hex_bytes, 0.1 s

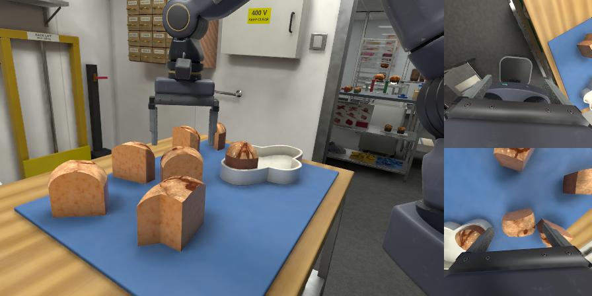R -69 163 538, 0 100 0, -98 0 -18, 105. L 166 -36 81, 0 100 0, -39 0 92, 110. Base. Camera 281, 2 31 95, 100 -7 0

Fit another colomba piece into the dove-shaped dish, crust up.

80480286A8008008000C6800800800800800800000800800800
